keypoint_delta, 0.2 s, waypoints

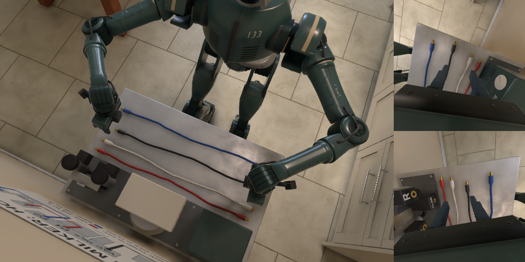R -304 923 348, -15 99 -5, 31 10 95, 50. L 201 914 115, 13 99 -1, -30 3 -95, 50. Base. Camera 1072, 0 94 33, 100 0 0

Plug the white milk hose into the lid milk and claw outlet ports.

R514551471444487546442478529 L463552500561478479562482459 B500500500
